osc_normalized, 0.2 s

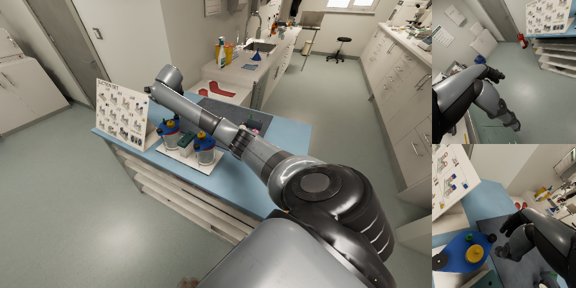R 742 -299 219, 3 0 -100, 86 -51 3, 33, tips 17 22 123, 26 72 124, 6 72 125, -13 41 66. L 371 481 404, 0 0 -100, -100 0 0, 96, tips 17 13 122, 29 -106 123, 6 -107 125, -18 -107 121. Base. Head -38 45. Camera 114 -50 629, 56 -44 -71, -62 -79 0

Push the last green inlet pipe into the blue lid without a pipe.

[-0.094, -0.264, -0.065, -0.007, 0.016, 0.315, 0.30, 0.000, 0.000, 0.000, 0.000, 0.000, 0.000, 0.000, 0.000, 0.000, 0.001, -0.005, 0.006, 0.000, 0.000, 0.000, 0.000, 0.000, 0.000, -1.00, 0.000, 0.000, 0.000, 0.000, 0.000, 0.000, 0.000, 0.000, 0.000, 0.000, 0.000, 0.000, 0.000, 0.000, -0.001, 0.000, 0.000]
